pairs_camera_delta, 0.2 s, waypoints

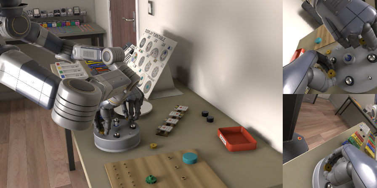R -129 123 1139, 2 93 36, -68 -25 69, 16, tips 15 31 124, 23 63 125, 7 61 125, -10 43 56, -22 42 51. L -45 85 1233, 2 93 37, -60 -29 75, 15, tips 14 -32 124, 24 -62 125, 6 -62 125, -11 -43 56, -22 -42 51. Base. Camera 596, -2 -93 -36

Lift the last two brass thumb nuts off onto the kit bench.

R: position x=+2 y=-9 z=-6 rotation rx=+0.2 ry=+6.5 rz=+2.6 grip=-15 thumb thumb_x=+1 thumb_y=+12 thumb_z=-3 index index_x=-1 index_y=-6 index_z=-2 middle middle_x=+0 middle_y=-1 middle_z=+0 ring ring_x=+0 ring_y=+0 ring_z=+0 little little_x=+0 little_y=+0 little_z=+0 | L: position x=+1 y=-11 z=-4 rotation rx=-0.5 ry=+5.6 rz=+2.3 grip=-15 thumb thumb_x=+2 thumb_y=-12 thumb_z=-4 index index_x=-2 index_y=+8 index_z=-3 middle middle_x=+0 middle_y=+6 middle_z=-2 ring ring_x=+0 ring_y=+0 ring_z=+0 little little_x=+0 little_y=+0 little_z=+0 | base forward=+0 left=+0 turn_left=+0.0
